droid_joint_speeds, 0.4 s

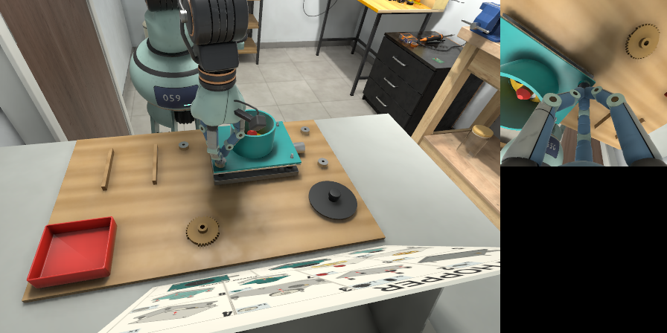R joints -13 28 95 -2 49 95, 498 115 93, 1 0 -100, 16 -99 0, 0, tips 0 -6 147, 6 4 147, -6 5 147. Torso joints 273. Base. Camera 915 94 470, -69 14 -71, 15 99 5

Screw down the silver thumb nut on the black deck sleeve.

[0.00, 0.01, 0.01, -0.01, -0.02, -2.22, 1.00, 0.000, -0.007, 0.004, 0.009, 0.006, 0.007, -0.010, 0.005, 0.006, 0.000, 0.000, 0.000, 0.000]
